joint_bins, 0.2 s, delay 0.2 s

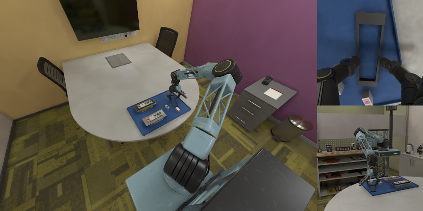R joints 69 68 52 88 118 -57 -66, 660 -446 793, 0 1 -100, -36 -93 0, 42, tips 0 -34 176, 30 125 157, 0 31 178, -30 125 157. Torso joints 506. Camera 6 160 1655, 56 -36 -75, -54 -84 0

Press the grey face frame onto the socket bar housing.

128 128 128 128 128 128 128 65 128 130 128 128 128 128 128 126 128 128 128 128 128
